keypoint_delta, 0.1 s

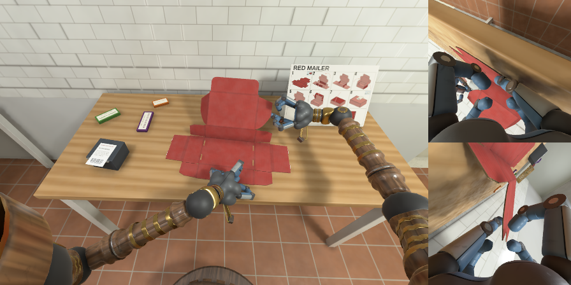R 259 598 697, -93 21 31, -21 -98 4, 15, tips 0 -1 179, 35 0 132, 0 34 132, -34 0 132. L 93 716 417, 48 60 64, -36 80 -48, 11, tips 0 -4 177, 34 0 132, 0 -34 132, -35 0 132. Base. Camera 729, 0 76 65, 100 0 0

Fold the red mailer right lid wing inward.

R499484489490503457489494460t500500500i500500500m500500500r500500500 L500506501489523486508482512t500527511i500500500m500500500r500500500 B500500500
